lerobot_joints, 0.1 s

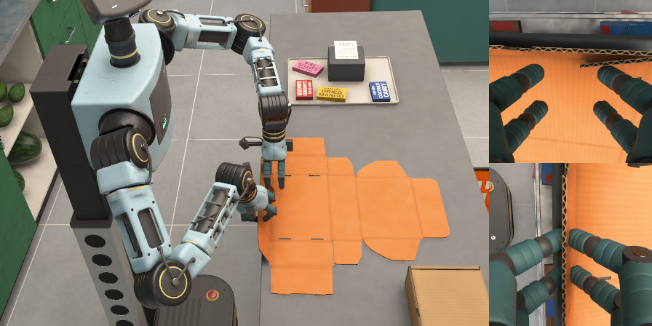R joints 21 48 -57 133 36 -75 66, 347 -75 915, 26 33 -91, 96 0 28, 0, tips 19 -8 128, 19 4 127, -19 5 127, -19 -8 128. L joints 69 33 -91 112 70 -78 -11, 379 35 932, 0 -13 -99, 2 99 -13, 43, tips 18 30 131, 19 -29 131, -19 -29 131, -19 30 131. Torso joints 785. Base. Camera 405 -1112 2070, -7 73 -68, 100 4 -5
{"right_j1.pos": 20.9, "right_j2.pos": 47.8, "right_j3.pos": -57.1, "right_j4.pos": 133.4, "right_j5.pos": 35.8, "right_j6.pos": -74.6, "right_j7.pos": 65.8, "right_grip.pos": 0, "right_thumb_x.pos": 18.5, "right_thumb_y.pos": -8.5, "right_thumb_z.pos": 127.9, "right_index_x.pos": 18.6, "right_index_y.pos": 4.1, "right_index_z.pos": 127.1, "right_middle_x.pos": -18.6, "right_middle_y.pos": 4.8, "right_middle_z.pos": 127.4, "right_ring_x.pos": -18.6, "right_ring_y.pos": -7.6, "right_ring_z.pos": 128.0, "left_j1.pos": 68.7, "left_j2.pos": 32.5, "left_j3.pos": -90.6, "left_j4.pos": 112.0, "left_j5.pos": 70.0, "left_j6.pos": -77.9, "left_j7.pos": -11.1, "left_grip.pos": 39, "left_thumb_x.pos": 17.9, "left_thumb_y.pos": 29.9, "left_thumb_z.pos": 130.7, "left_index_x.pos": 18.6, "left_index_y.pos": -29.4, "left_index_z.pos": 130.9, "left_middle_x.pos": -18.6, "left_middle_y.pos": -29.0, "left_middle_z.pos": 130.8, "left_ring_x.pos": -18.6, "left_ring_y.pos": 29.6, "left_ring_z.pos": 131.1, "t1.pos": 785.4, "forward.pos": 0.0, "left.pos": 0.0, "turn_left.pos": 0.0}

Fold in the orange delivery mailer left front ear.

{"right_j1.pos": 21.0, "right_j2.pos": 47.8, "right_j3.pos": -57.0, "right_j4.pos": 133.3, "right_j5.pos": 36.0, "right_j6.pos": -74.4, "right_j7.pos": 65.6, "right_grip.pos": 0, "right_thumb_x.pos": 18.5, "right_thumb_y.pos": 9.9, "right_thumb_z.pos": 117.5, "right_index_x.pos": 18.6, "right_index_y.pos": -23.3, "right_index_z.pos": 107.2, "right_middle_x.pos": -18.6, "right_middle_y.pos": -24.7, "right_middle_z.pos": 105.9, "right_ring_x.pos": -18.6, "right_ring_y.pos": 24.2, "right_ring_z.pos": 105.1, "left_j1.pos": 71.4, "left_j2.pos": 32.1, "left_j3.pos": -87.8, "left_j4.pos": 111.1, "left_j5.pos": 74.0, "left_j6.pos": -80.6, "left_j7.pos": -12.5, "left_grip.pos": 38, "left_thumb_x.pos": 18.0, "left_thumb_y.pos": 29.0, "left_thumb_z.pos": 130.5, "left_index_x.pos": 18.6, "left_index_y.pos": -29.0, "left_index_z.pos": 130.9, "left_middle_x.pos": -18.6, "left_middle_y.pos": -30.2, "left_middle_z.pos": 131.0, "left_ring_x.pos": -18.6, "left_ring_y.pos": 30.2, "left_ring_z.pos": 131.1, "t1.pos": 785.5, "forward.pos": 0.0, "left.pos": 0.1, "turn_left.pos": 0.0}
